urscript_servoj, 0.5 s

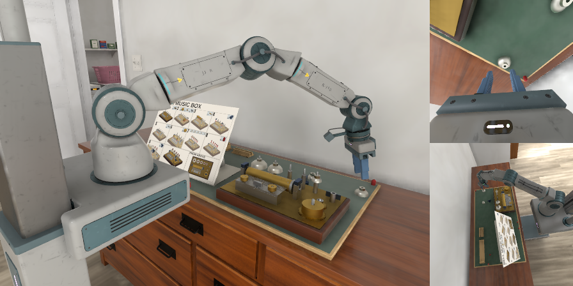R joints 26 67 -21 55 20 47 8, 653 -432 98, 15 -19 -97, 79 61 0, 38. Torso joints 611. Base. Camera -273 -589 462, 72 62 -31, 65 -76 0
servoj([0.4496, 1.1735, -0.3636, 0.9615, 0.3491, 0.8230, 0.1452])
rq_move(168)
set_torso([0.611])
set_base([0.000, 0.000, 0.0000])

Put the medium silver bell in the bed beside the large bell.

servoj([0.4680, 1.2659, -0.3533, 0.8471, 0.3480, 0.7971, 0.1391])
